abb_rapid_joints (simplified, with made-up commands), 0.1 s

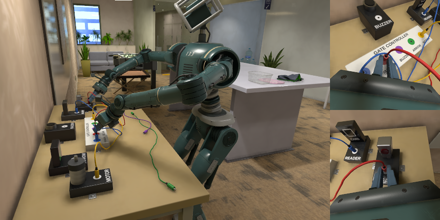R joints 88 68 -109 91 -102 24 16, 589 -377 61, 68 20 -70, 27 -96 -1, 11. L joints 83 43 -103 96 -110 28 17, 575 101 59, 50 -52 -69, -72 -70 0, 12. Torso joints 401. Base. Camera 606 1064 460, -32 -89 -32, -94 33 2
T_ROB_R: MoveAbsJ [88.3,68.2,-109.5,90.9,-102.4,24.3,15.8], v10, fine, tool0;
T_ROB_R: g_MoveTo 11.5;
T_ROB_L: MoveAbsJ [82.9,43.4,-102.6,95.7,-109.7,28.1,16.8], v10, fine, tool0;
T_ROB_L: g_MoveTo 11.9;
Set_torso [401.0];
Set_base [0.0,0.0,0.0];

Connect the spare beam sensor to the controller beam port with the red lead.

T_ROB_R: MoveAbsJ [87.2,67.3,-109.6,89.3,-101.4,23.2,14.7], v80, fine, tool0;
T_ROB_R: g_MoveTo 0.0;
T_ROB_L: MoveAbsJ [82.1,42.4,-102.9,94.3,-109.7,28.0,16.4], v60, fine, tool0;
T_ROB_L: g_MoveTo 0.0;
